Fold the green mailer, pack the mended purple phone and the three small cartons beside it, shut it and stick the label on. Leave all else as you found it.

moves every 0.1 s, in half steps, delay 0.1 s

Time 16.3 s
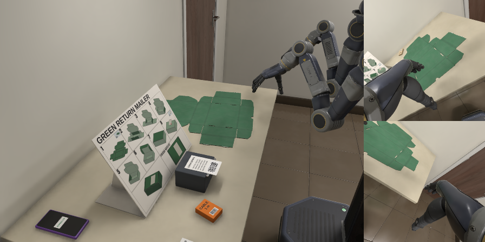C531 R644638628500600500407500536096t515488623i521606624m504606625r487607622l472604602e684650582 L594641560500600500593500464096t515512623i521394624m504394625r487393622l472396602e637645499

R501510498e500510500 L501510498e500510500
R501524498e499526502 L501526498e499526502
R501540498e501538498 L501540498e500540500
R501548498e505544491 L501548498e503544495
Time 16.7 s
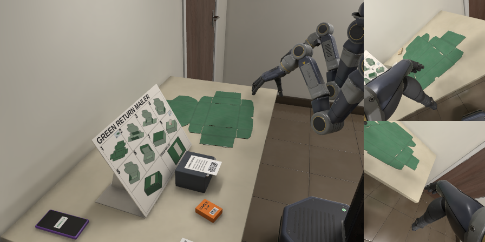C531 R644644628500600500407500536096t515488623i521606624m504606625r487607622l472604602e685655582 L593647561500600500593500464096t515512623i521394624m504394625r487393622l472396602e637650498

R502548497e506542490 L502548497e503544495
R502542497e502540497 L502542497e501542498
R502538497e499540502 L501538498e499540502
R501536498e498540503 L501536498e498540503
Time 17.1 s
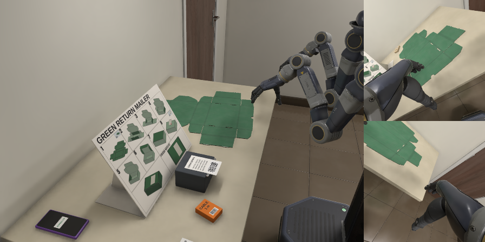C531 R644654628500600500407500536096t515488623i521606624m504606625r487607622l472604602e685664580 L594657560500600500593500464096t515512623i521394624m504394625r487393622l472396602e637660498

R501530498e493538512 L501530498e496538507
R501516498e491528515 L501516498e495526509
R501502498
hold
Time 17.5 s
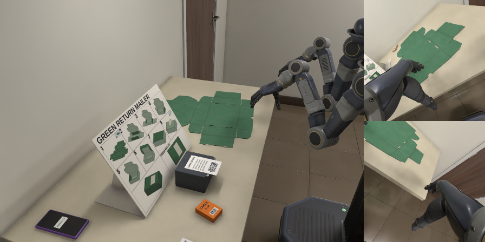C531 R644659628500600500407500536096t515488623i521606624m504606625r487607622l472604602e684670583 L593661561500600500593500464096t515512623i521394624m504394625r487393622l472396602e637665499

hold
hold
hold
Lm500503500
Li498500500m500520498r500513502l500503502
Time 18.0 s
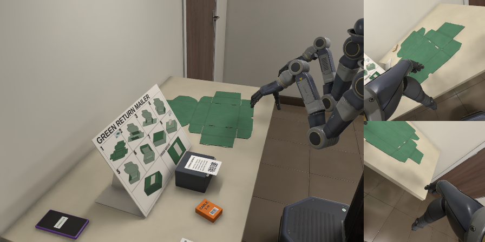C531 R644659628500600500407500536096t515488623i521606624m504606625r487607622l472604602e684670582 L594661561500600500593500464096t515512623i521394624m504394625r487393622l472396602e637665499

Li496500500m500547483r501546492l502524507
Li495500500m502555459r502561468l506556494
Lm502538454r502549450l507560465
Li498500500m502515468r502521458l504537454
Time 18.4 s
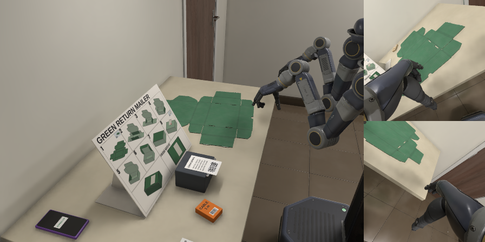C531 R644659628500600500407500536096t515488623i521606624m504606625r487607622l472604602e684670582 L594661561500600500593500464075t515512623i517395624m505450596r488450602l476440605e637665499

Ll501508467
Ll500499486
Lm500500499r500499495l501499495
Rm500497500
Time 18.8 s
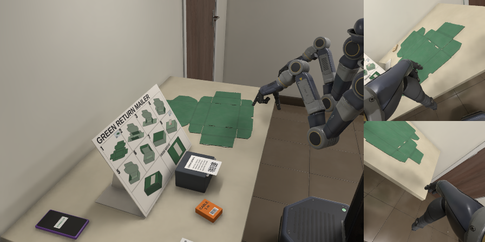C531 R644659628500600500407500536096t515488623i521606624m504606625r487607622l472604602e684670582 L594661561500600500593500464072t515512623i515394624m506457575r490461569l479461561e637665499

Ri498500500m500480498r500487501l500497502
Ri496500500m500453483r500460494l502476507
Ri495500500m502445459r502439468l506444494
Rm503462454r503450451l507440465
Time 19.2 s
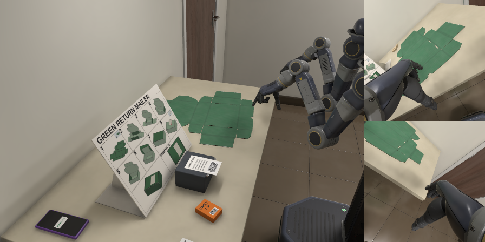C531 R644659628500600500407500536079t515488623i517606624m504558607r487563613l474575609e684670582 L594661561500600500593500464072t515512623i515394624m506457575r490460567l479461560e637665499

Ri498500500m502485468r502477453l504463454
Rr501496475l501492467
Rl500501486
Rm500500499r500500498
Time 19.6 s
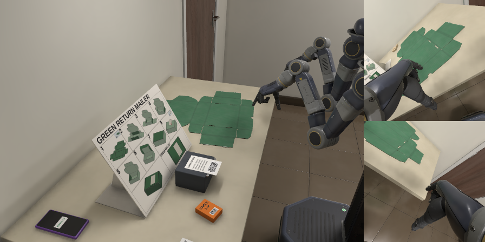C531 R644659628500600500407500536072t515488623i515605624m506543575r490540567l478539562e684670582 L594661561500600500593500464072t515512623i515394624m506457575r490460567l479461560e637665499

L501498498
Rl501500499 L496496502502502501500
L491492511503504502500e485494502
L484486516504506500500e475490504
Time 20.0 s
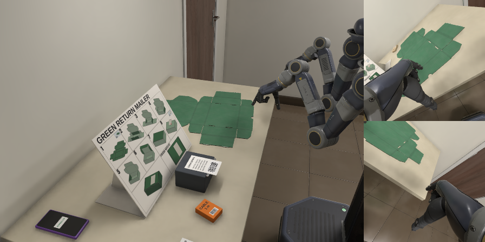C531 R644659628500600500407500536072t515488623i515606624m506543575r490540566l479539560e684670582 L592661562499600501593501463072t515512623i515394624m506457575r490460567l479461560e635665499

Rl500500499 L478482522506510501500e467488504
L470478527508512502500e459486503
L463476527509512505500e451482501
L455474525509512505500e443478494
